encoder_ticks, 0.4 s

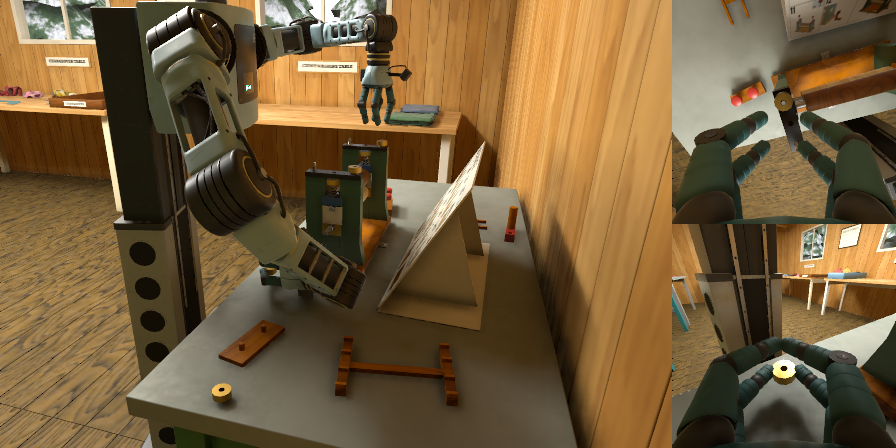R joints 29 48 -85 83 -46 81 138, 169 -110 50, -70 70 -13, 71 71 1, 0, tips 19 -9 127, 19 4 125, -19 18 131, -19 -18 131. L joints 104 69 -97 121 -82 93 -69, 403 259 299, 0 0 -100, -52 -85 0, 32, tips 19 24 131, 19 -24 131, -19 -23 131, -19 24 131. Torso joints 765. Base. Camera 327 -1010 481, -2 93 -36, 100 2 1
2372,2592,1086,2998,1530,2964,3619,0,19,-9,127,19,4,125,-19,18,131,-19,-18,131,3232,2828,950,3430,1112,3105,1265,32,19,24,131,19,-24,131,-19,-23,131,-19,24,131,765,0,0,2048

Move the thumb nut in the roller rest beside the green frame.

2363,2555,1080,2935,1526,2973,3594,15,19,-15,129,19,12,129,-19,11,128,-19,-11,128,3232,2828,950,3430,1112,3105,1265,33,18,25,131,19,-24,131,-19,-23,131,-19,23,131,765,0,0,2048
